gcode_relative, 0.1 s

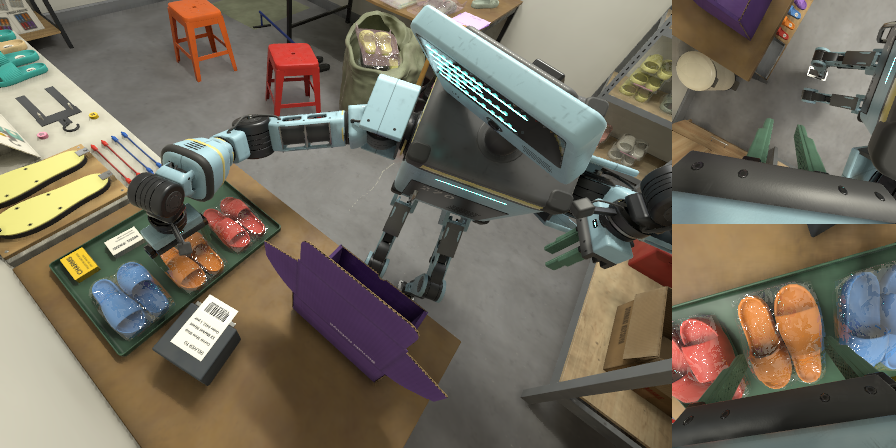R 516 -581 819, 1 -2 -100, 94 -34 1, 106. L 301 175 1020, 1 -17 -98, -100 -1 -1, 30. Base. Camera 762 -182 1498, -57 -12 -81, -36 93 12

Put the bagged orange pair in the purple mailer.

T1 G91 G1 X-0.1 Y0.7 Z19.8 A0.0 B0.0 C0.0 S101.0
